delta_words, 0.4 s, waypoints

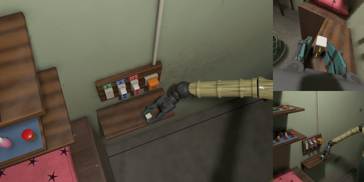R 70 1144 409, -72 56 -42, -50 0 87, 50. Base. Camera 1177, 0 90 44, 100 0 0

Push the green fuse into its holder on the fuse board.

R right 10 up 16 away 6 tipaway 0 open 1 B499500500
